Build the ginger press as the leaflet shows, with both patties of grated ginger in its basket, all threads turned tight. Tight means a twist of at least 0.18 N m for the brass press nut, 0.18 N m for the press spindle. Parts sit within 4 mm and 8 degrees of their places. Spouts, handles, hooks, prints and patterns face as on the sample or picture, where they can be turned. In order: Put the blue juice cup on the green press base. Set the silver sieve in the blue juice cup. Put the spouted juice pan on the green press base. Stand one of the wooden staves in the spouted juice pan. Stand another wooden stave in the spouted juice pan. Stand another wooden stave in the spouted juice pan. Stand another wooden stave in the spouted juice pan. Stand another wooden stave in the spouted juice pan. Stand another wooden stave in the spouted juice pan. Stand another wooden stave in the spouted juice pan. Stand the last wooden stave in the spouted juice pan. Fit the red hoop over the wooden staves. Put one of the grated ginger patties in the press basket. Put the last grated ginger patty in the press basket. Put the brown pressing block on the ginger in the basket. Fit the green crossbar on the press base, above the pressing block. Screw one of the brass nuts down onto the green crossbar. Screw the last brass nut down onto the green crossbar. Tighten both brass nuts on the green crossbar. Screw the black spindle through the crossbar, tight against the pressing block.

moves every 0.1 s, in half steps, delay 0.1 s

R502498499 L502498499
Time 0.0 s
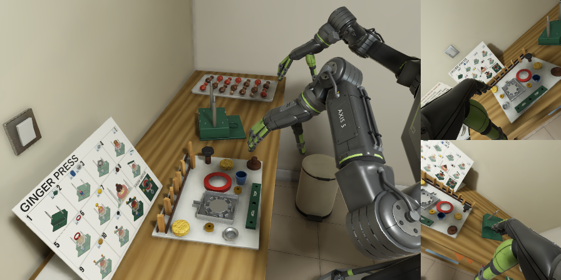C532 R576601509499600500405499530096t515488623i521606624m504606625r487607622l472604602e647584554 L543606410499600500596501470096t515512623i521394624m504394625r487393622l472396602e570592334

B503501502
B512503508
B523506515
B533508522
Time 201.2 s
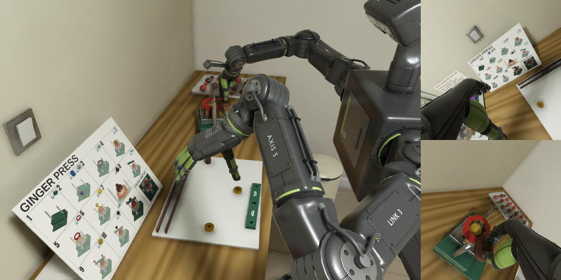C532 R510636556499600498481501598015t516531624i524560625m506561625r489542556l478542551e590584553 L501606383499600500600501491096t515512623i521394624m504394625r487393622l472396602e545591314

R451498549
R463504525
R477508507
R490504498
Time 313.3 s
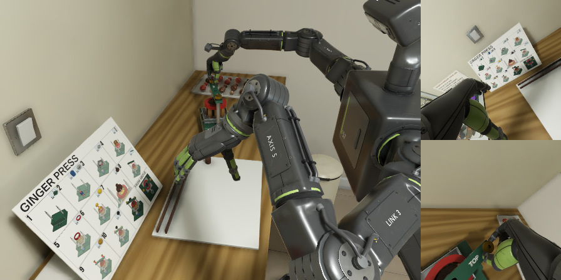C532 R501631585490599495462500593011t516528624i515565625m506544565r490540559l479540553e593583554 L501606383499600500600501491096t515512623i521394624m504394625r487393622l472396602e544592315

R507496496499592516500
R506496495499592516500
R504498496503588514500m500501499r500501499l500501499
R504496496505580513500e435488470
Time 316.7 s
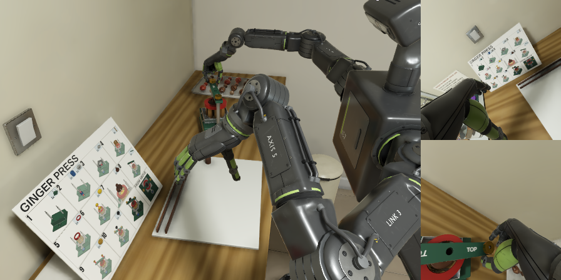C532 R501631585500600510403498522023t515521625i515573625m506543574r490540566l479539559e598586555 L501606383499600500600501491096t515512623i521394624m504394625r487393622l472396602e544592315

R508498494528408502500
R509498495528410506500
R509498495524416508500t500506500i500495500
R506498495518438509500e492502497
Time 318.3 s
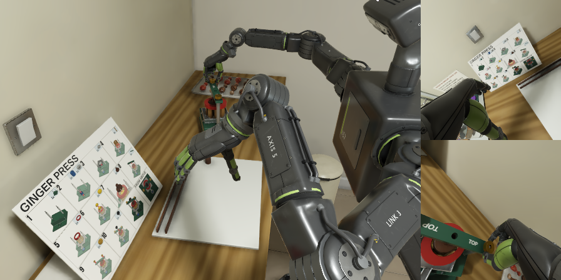C532 R501632585500600509403498526011t515528624i516566625m507543569r491540561l479540555e598585555 L501606383499600500600501491096t515512623i521394624m504394625r487393622l472396602e544592315

R504496503481592512500
R504496500484592513500t501511497i500492498m500500497r500501497l500501498
R504496500487592513500
R504496498490594516500
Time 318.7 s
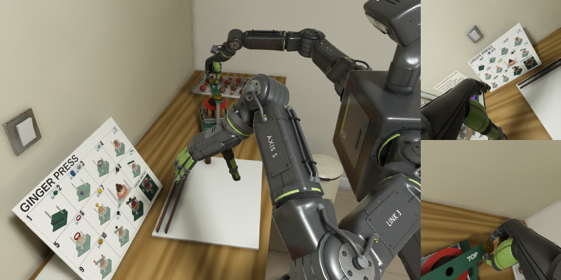C532 R501632585492600496442499581012t515528624i515566625m507543566r491540558l479540553e595583554 L501606383499600500600501491096t515512623i521394624m504394625r487393622l472396602e544592315

R504496498495592516500t502512497i502491498m500501498r499501499l500501499e457480486
R505496497497592517500t502515496i502488497l500501499
R504496496499592516500t503517495i502486496r499501499
R502496495501588515500t503520494i502484495m500501499r500502499
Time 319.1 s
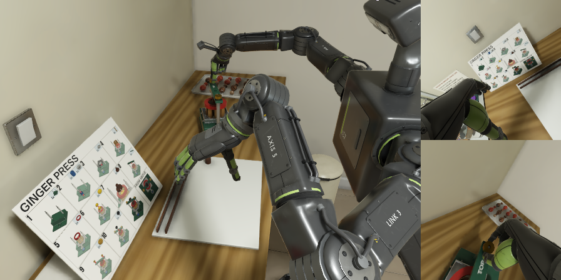C532 R501632585478598502507499600012t515528624i516565625m507544563r490541557l478542552e585580551 L501606383499600500600501491096t515512623i521394624m504394625r487393622l472396602e544592315

R502496495502578513500t504522493i503482494e433488469
R502496495503556510500t505523492i503481493
R503496496503534505500t503515496i501487496
R503496496501516502500t501503499i500497499r500499500
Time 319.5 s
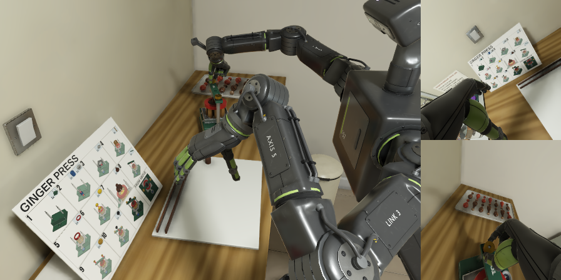C532 R501632585475595516554500584011t514529624i516565625m507545563r490543556l478542551e575579546 L501606383499600500600501491096t515512623i521394624m504394625r487393622l472396602e544592315

Rt500498500i500502500
Rt500496500i500504500
Rt500493500i500506500m500499501r500500501l500500501
Rt501493500i500506500m500499505r500499504l501498503
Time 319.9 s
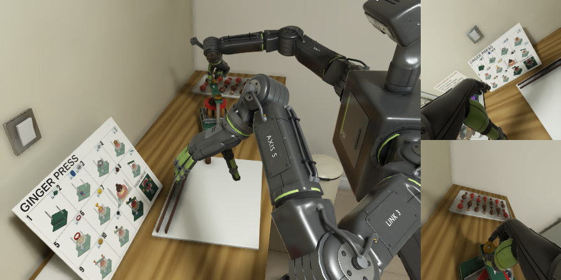C532 R501631585475595517558501581016t514525624i515568625m507545563r490542556l478542551e574579546 L501606383499600500600501491096t515512623i521394624m504394625r487393622l472396602e544592315

Rt501495500i500504500m500498507r500499503l501497503
Rt501499500m500498507r500499506l500499503
Rm500500506r500499505l501498503
Rm499501505l500500505
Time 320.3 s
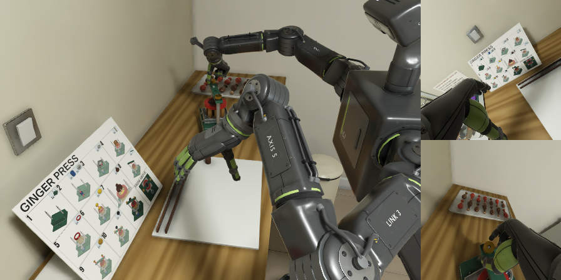C532 R501631585475595517558501582023t515520624i515573625m507543570r490541561l478540555e574579546 L501606383499600500600501491096t515512623i521394624m504394625r487393622l472396602e544592315

Rr500499503
Rr500500502
hold
R502496499500496500500
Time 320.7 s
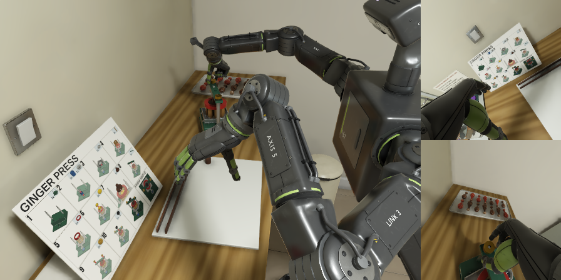C532 R501631585475595517558501582023t515521624i515574625m506544574r490540565l478539559e574579546 L501606383499600500600501491096t515512623i521394624m504394625r487393622l472396602e544592315

R503496501499484498500r500500501
R503496501497466495500
R503496501495438491500
R501496502497416486500e563506526
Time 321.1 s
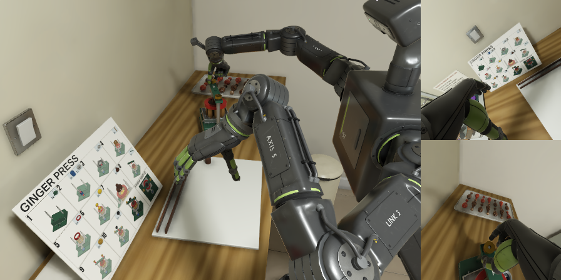C532 R501631585475596511541500591023t515521624i515574625m506544574r490540566l479539559e581580549 L501606383499600500600501491096t515512623i521394624m504394625r487393622l472396602e544592315

R501496502499404485500
R500496500503398483500
R500496500506398481500
R498496496509402482500e531510509
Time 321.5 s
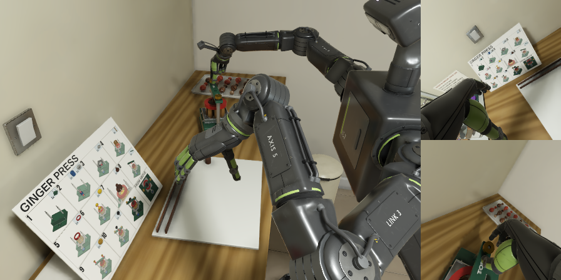C532 R501631585486599497469499595023t515521624i515574625m506544574r490540566l479539559e594583554 L502606383499600500600501491096t515512623i521394624m504394625r487393622l472396602e544592315

R498496496512404485500
R500496496514408488500
R502498495520408490500
R504498494524408490500
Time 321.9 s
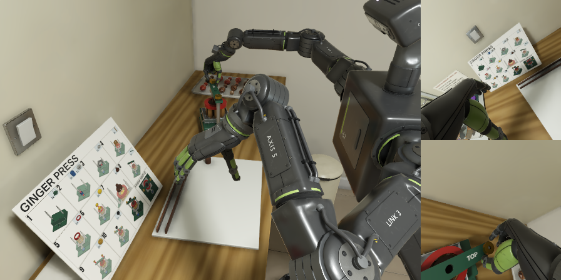C532 R501631585499600501414498552023t515521624i515574625m506544574r490540566l479539559e597585555 L501606383499600500600501491096t515512623i521394624m504394625r487393622l472396602e544592315

R505498493528406493500e498502501
R505498493529408499500e503504501
R508496494529408503500e498504501
R511498495528408506500
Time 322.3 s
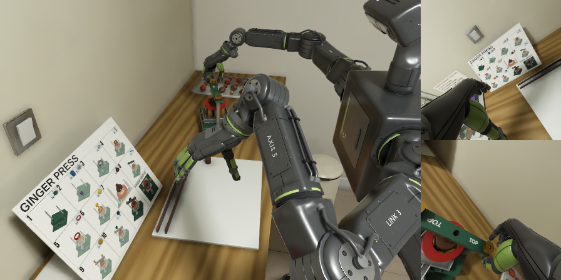C532 R501631585494598521401497484023t515521624i515574625m506544574r490540566l479539559e598586555 L501606383499600500600501491096t515512623i521394624m504394625r487393622l472396602e544592315

R509498495522422509500t501505500i500496500
R507498496515446508500
R504498496510466506500t500504500
Rt500503500i500496500
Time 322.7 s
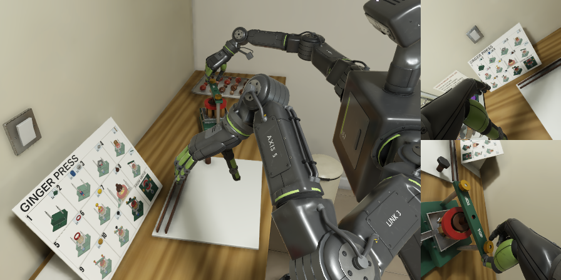C532 R502631585476593528421498438018t515525624i516571625m506544574r490540566l479539559e597588555 L501606383499600500600501491096t515512623i521394624m504394625r487393622l472396602e544592315

R501496497500502500500t500503500
R501496497496516496500t500503500i500496500
R499496498490536494500t500504500i500496500
R497496499485558492500i500501500
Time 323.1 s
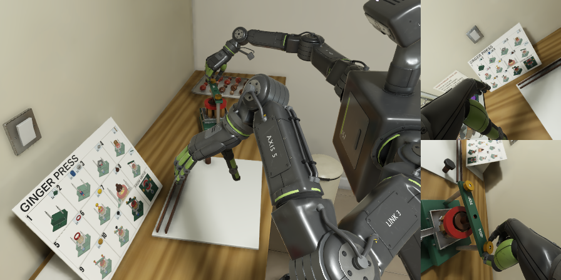C532 R502631585479594527418498442014t515527624i516568625m506544574r490540566l479539559e597588555 L501606383499600500600501491096t515512623i521394624m504394625r487393622l472396602e544592315

R496496502478576493500t500506499i500494499r500500499
R496496502475584495500t501514496i501486496m500500497r500500497l500500498
R496494502474588497500t503521492i503477492l501500497e496484497
R498496501474590502500t503521493r500500497
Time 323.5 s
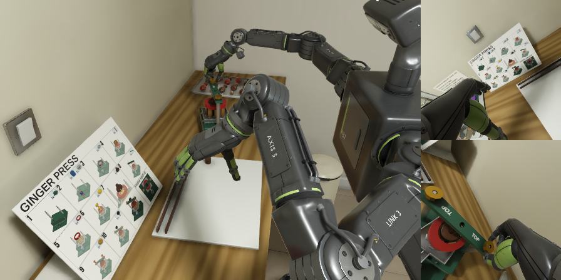C532 R501632585497598517400498496011t514529624i515567625m506544573r490540564l478539558e598586555 L501606383499600500600501491096t515512623i521394624m504394625r487393622l472396602e544592315

R499496503475590508500t503522493i503478493m500500497r500500497l501501497
R501494502477590512500m500500497
R503494501481592512500r500500497l500500498
R503496501485594514500t503523492m500500497r500500497l500500498e479484495
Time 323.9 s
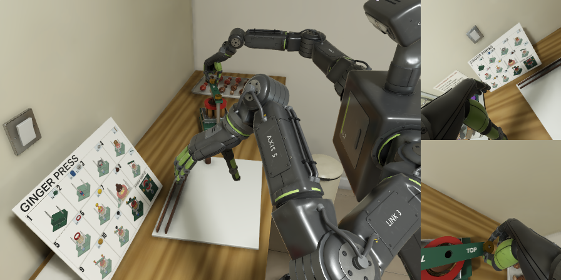C532 R501632585498600500420498560011t515529624i515566625m506544569r491540561l479540555e597584555 L501606383499600500600501491096t515512623i521394624m504394625r487393622l472396602e544592315

R504496500489592514500
R505496497492592515500t503523492m500500497r499501497l500501498e469494491
R504496498493592517500
R503496496496592518500m500500497l500501498
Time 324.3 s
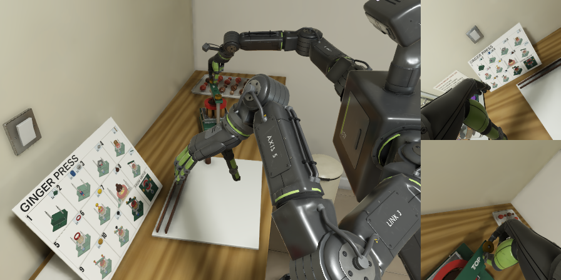C532 R501632585484599497477499597011t515529624i515565625m506544566r490540558l479541553e591582553 L501606383499600500600501491096t515512623i521394624m504394625r487393622l472396602e544592315

R504496496499592516500
R504496494503588514500m500501498r500502499l500501499
R502496495504574512500e435488470
R502496495504552507500
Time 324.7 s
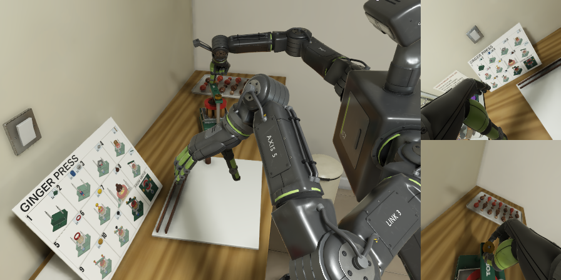C532 R501632585475596511541500591011t514529624i515565625m506544563r490542556l478542551e578580548 L501606383499600500600501491096t515512623i521394624m504394625r487393622l472396602e544592315

R503496496502532504500t503513497i502489497
R504496498499514503500t501501500i500499500m500499500r500499500
Rt501498500i500502500
Rt501496500i500504500
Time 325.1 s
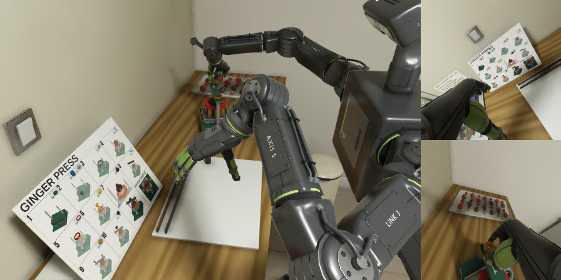C532 R501631585475595517558501581013t513527625i515566625m506544563r490542556l478542551e575580546 L501606383499600500600501491096t515512623i521394624m504394625r487393622l472396602e544592315

Rt501493500i500507500m500500502r500499502l500499501
Rt501493500m500500506r500500504l501497503
Rt501496500i500503500r500499503l500499503
Rm500500506r500499506l501499505
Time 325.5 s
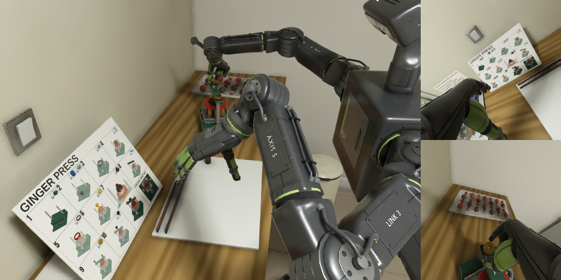C532 R501631585475595517558501581023t514520624i515573625m506544567r490541559l478540553e575580546 L501606383499600500600501491096t515512623i521394624m504394625r487393622l472396602e544592315

Rm500500506l500499504
Rr500500504l500500503
Rm500500502r500500502l500500502
Rt500501500m500500501r500500502
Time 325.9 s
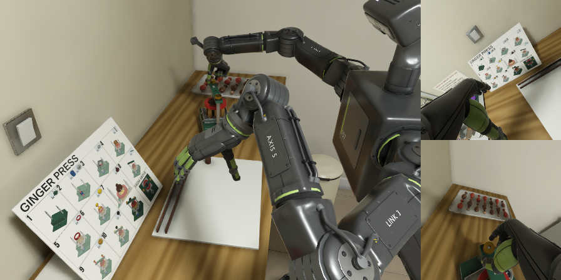C532 R501631585475595517558501581023t515520624i515573625m506544573r490540564l478540558e575580546 L501606383499600500600501491096t515512623i521394624m504394625r487393622l472396602e544592315

Rm500500501r500500502l501500501
R501496497500494500500l501500501
R502496499499482498500
R503496501499460494500
R503496501496432488500
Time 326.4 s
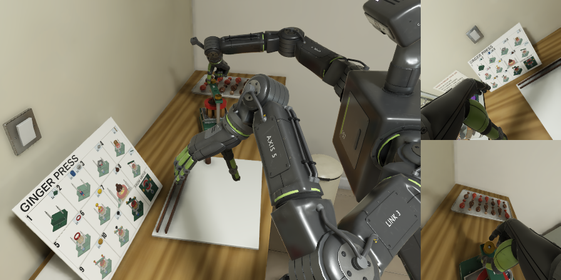C532 R501631585475596514550501587023t515521624i515573625m506543574r490540566l479540559e578580548 L501606383499600500600501491096t515512623i521394624m504394625r487393622l472396602e544592315

R501496502496412484500e565504526
R501496502500402482500
R499498498504396482500
R498498496506394481500
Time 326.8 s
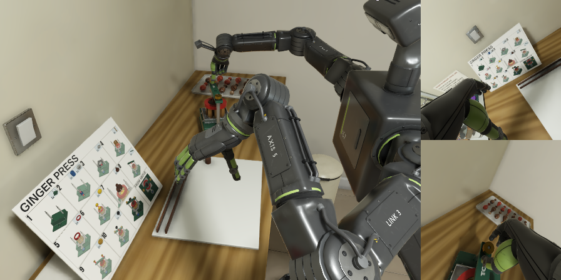C532 R501631585483599498485499599023t515521624i515573625m506543574r490540566l479540559e592583554 L502606383499600500600501491096t515512623i521394624m504394625r487393622l472396602e544592315

R498496496509398482500
R498496496513404487500
R500496496516408487500e513502503
R504498494520406487500
